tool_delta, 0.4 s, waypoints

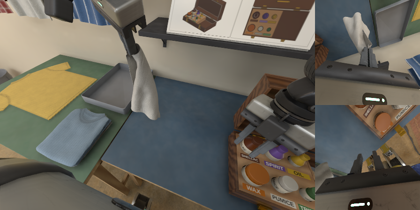R 225 295 129, -14 99 -9, 54 0 -84, 30. L -67 128 305, 6 92 38, -63 -26 74, 2. Base. Head 20 48. Camera 495, 0 74 67, 100 0 0

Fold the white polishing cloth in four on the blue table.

R500500500 L494503504498501465498 B500500500
